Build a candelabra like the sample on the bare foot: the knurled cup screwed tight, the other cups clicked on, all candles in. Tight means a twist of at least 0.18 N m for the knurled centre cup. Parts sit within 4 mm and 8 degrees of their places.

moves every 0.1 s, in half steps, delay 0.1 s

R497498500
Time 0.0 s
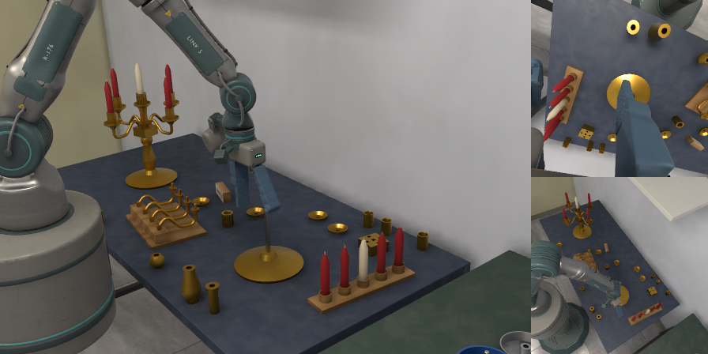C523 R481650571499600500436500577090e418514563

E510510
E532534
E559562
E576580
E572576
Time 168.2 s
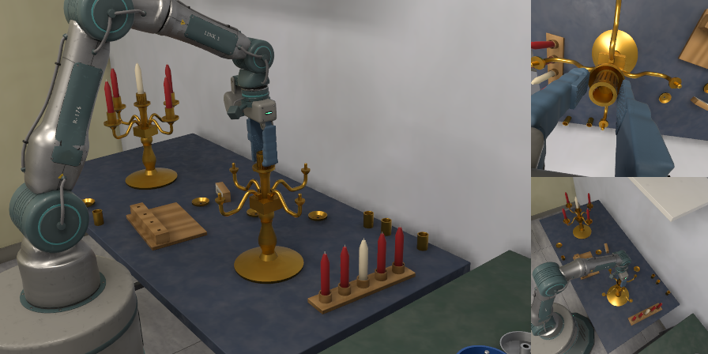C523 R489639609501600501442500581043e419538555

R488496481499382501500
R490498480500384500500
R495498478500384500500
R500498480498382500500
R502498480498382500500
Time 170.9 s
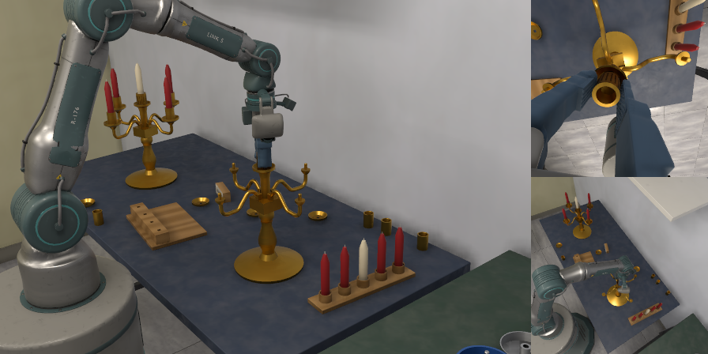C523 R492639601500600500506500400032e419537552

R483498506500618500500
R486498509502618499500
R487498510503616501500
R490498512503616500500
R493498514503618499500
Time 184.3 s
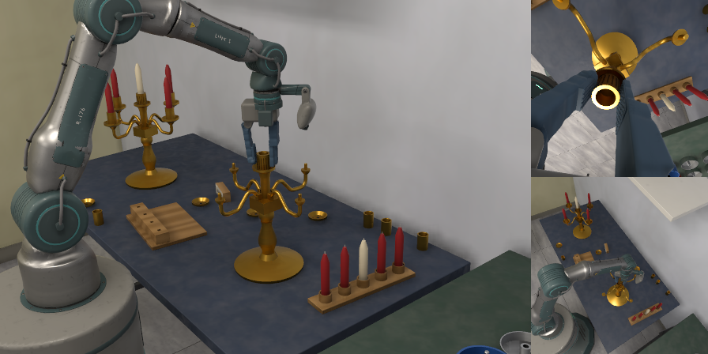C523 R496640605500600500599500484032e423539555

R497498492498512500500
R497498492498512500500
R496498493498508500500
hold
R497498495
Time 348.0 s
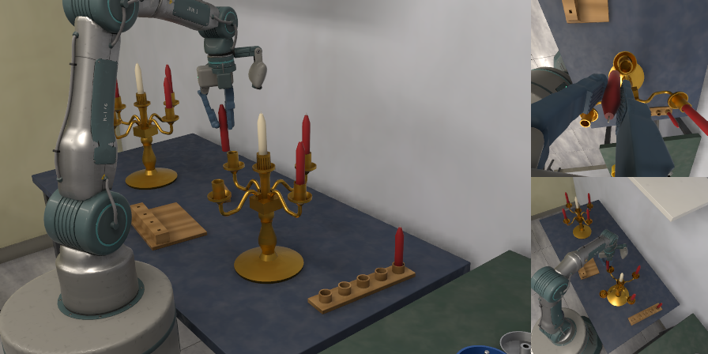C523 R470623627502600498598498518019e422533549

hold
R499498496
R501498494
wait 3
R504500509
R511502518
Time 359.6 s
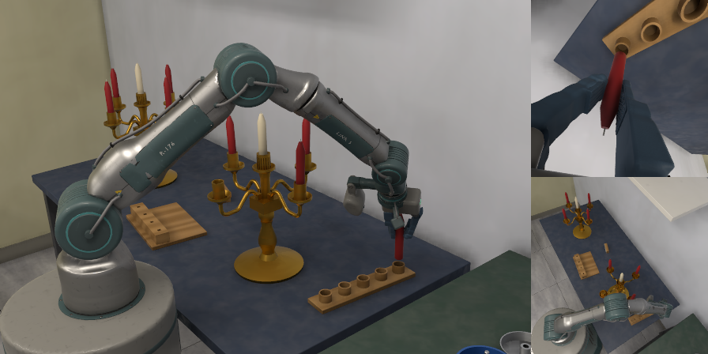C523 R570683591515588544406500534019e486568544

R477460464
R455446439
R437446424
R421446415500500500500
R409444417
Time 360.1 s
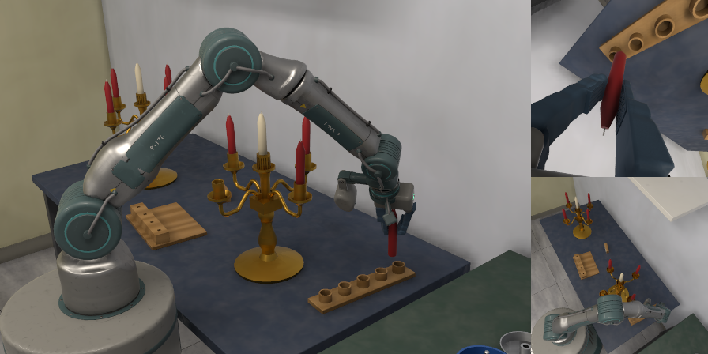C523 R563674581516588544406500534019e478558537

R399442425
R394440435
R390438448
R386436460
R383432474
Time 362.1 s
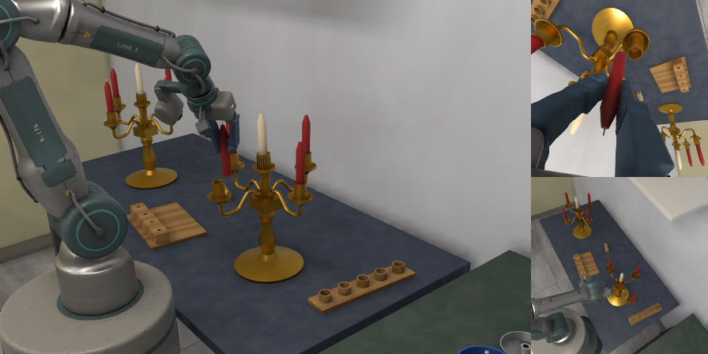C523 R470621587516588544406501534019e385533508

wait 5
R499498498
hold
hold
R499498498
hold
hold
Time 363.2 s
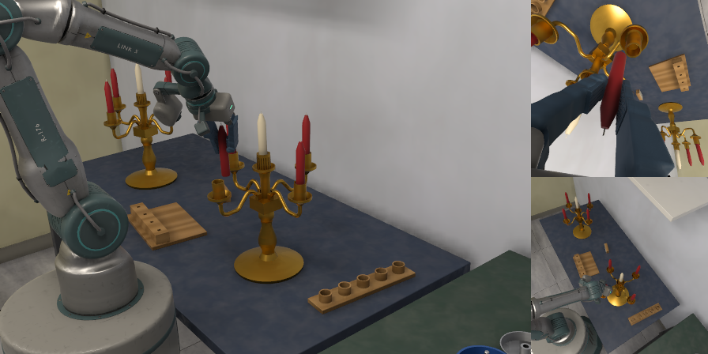C523 R469622588517588545406501534019e385533508

R484502497
R471506495502500499500
R470512493504500499500
R479512495504500499500
R490508497
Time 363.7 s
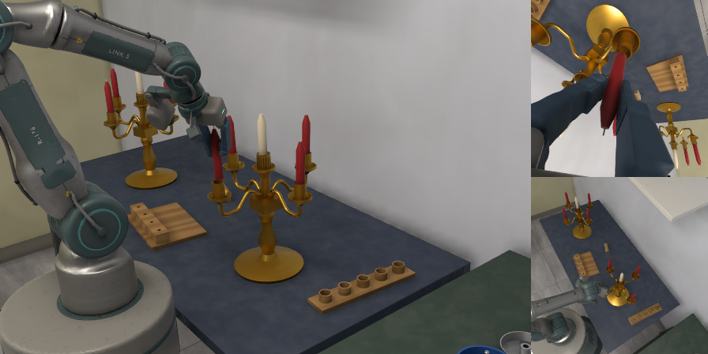C523 R465624587517587546406501534019e382534505

hold
R500500500
hold
hold
R497502499
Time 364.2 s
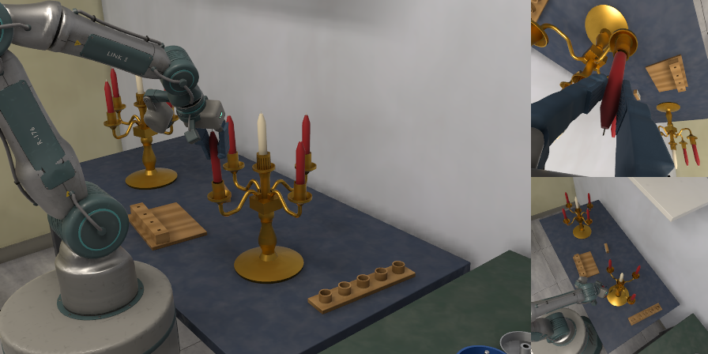C523 R464625587517587547406501534019e382535504

R498508501
R500510500
R500510500
R499510498
R499510498
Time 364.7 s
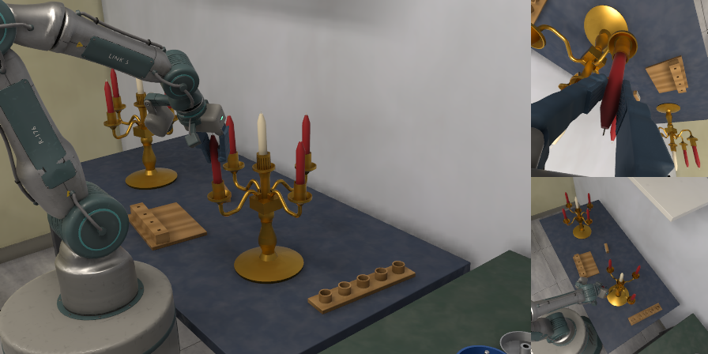C523 R464627588517587547406501534019e383534505

R499510498
R500510500
R498510501
R500510500
R499508498
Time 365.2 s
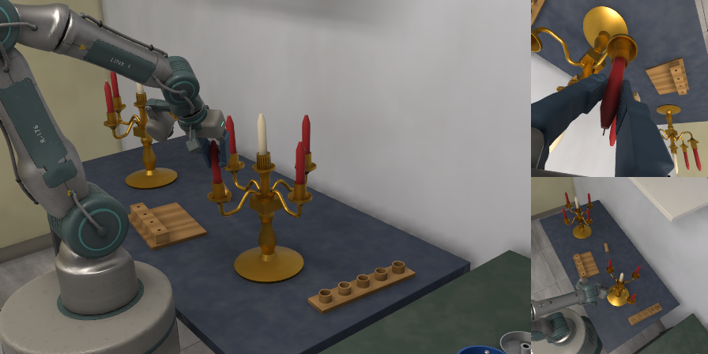C523 R464631588517587547406501534019e384534506

R499504498
R500498500
hold
hold
hold
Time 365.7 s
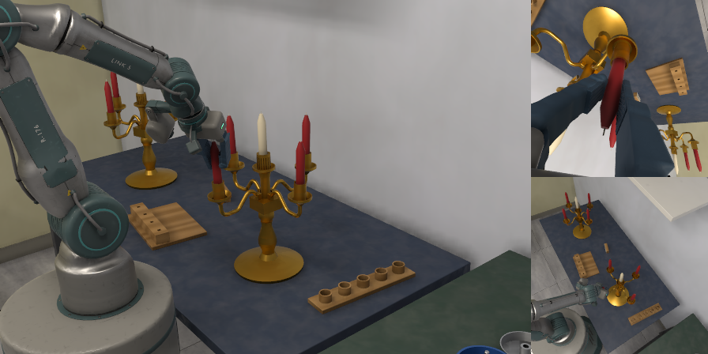C523 R464631588517587547406501534019e385534506

hold
hold
R497498499500500500512
hold
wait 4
R496480501
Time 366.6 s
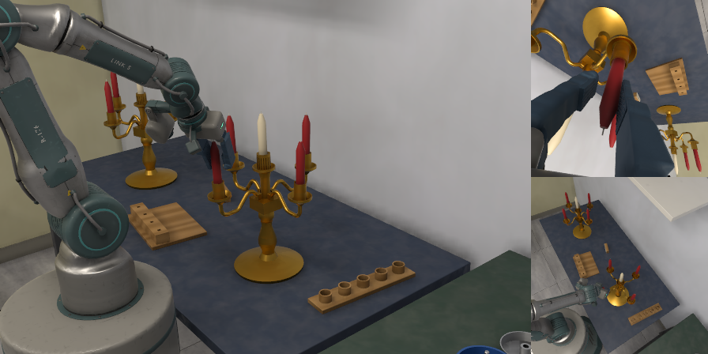C523 R464631588517587547406501534031e385534506

R494460502
R496446499
R497446499
R499444498
R497444499
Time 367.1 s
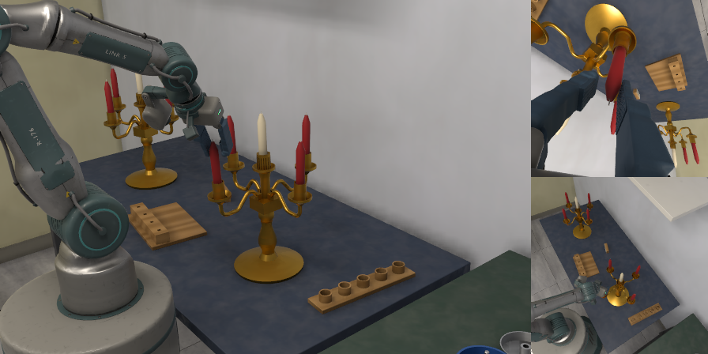C523 R463623588517587547406501534031e381535503

R493442492
R483442482
R462446458
R442456436
R436464431
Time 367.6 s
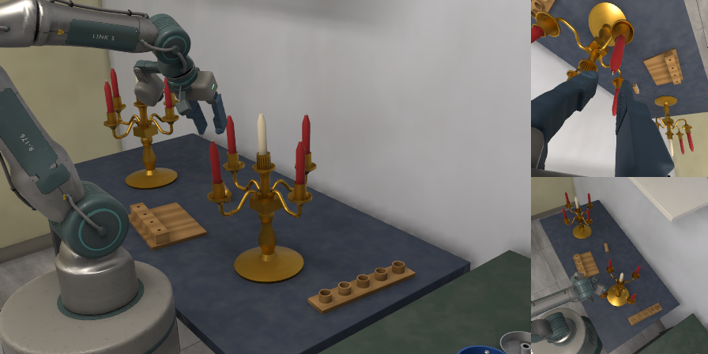C523 R460608584517587547406501534031e373539498

R443470439
R459478455
R470484468498500501500
R483492482
hold
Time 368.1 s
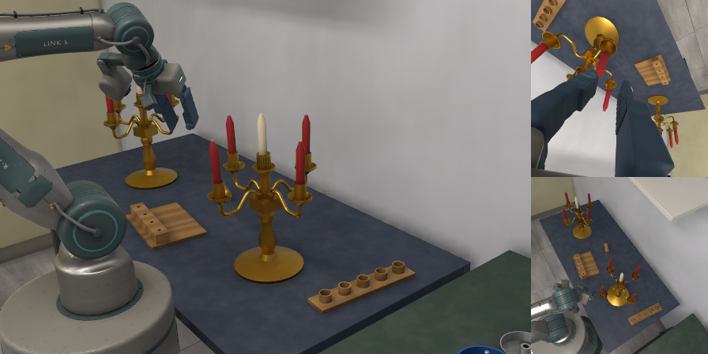C523 R447601570518586547406501534031e354551493

R502500499
hold
hold
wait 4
R502498499
hold
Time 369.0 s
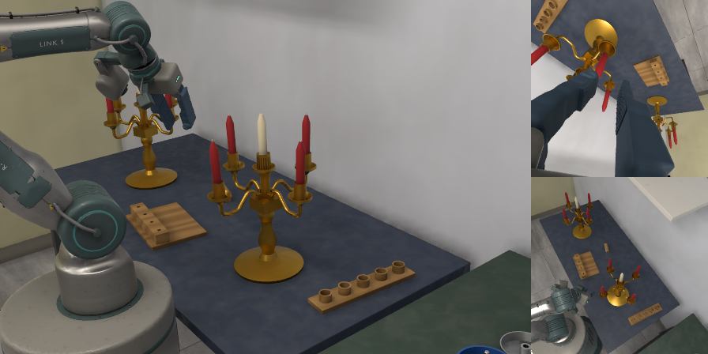C523 R446600569518587547406501534031e353551493

hold
hold
hold
hold
hold
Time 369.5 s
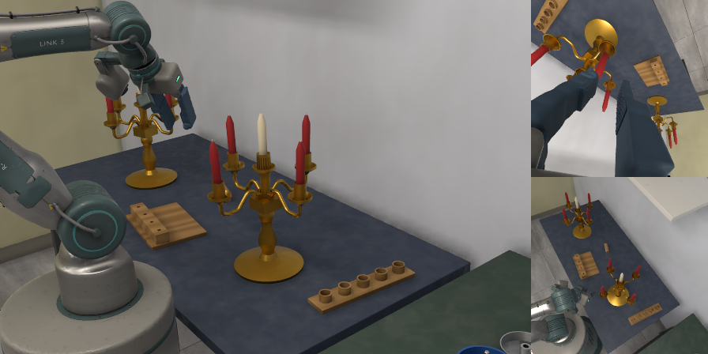C523 R447600569518587547406501534031e353551493

hold
hold
hold
hold
hold
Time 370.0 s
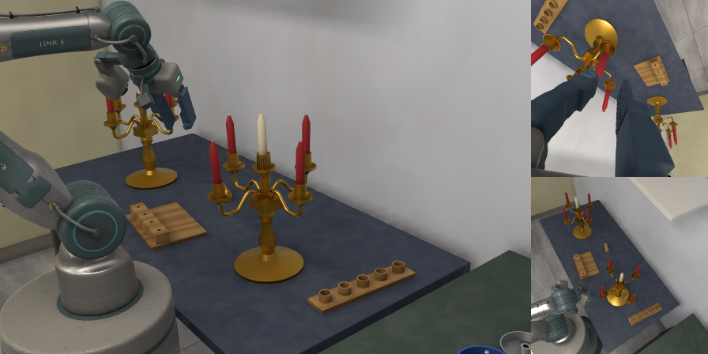C523 R447600569518587547406501534031e353551493

done
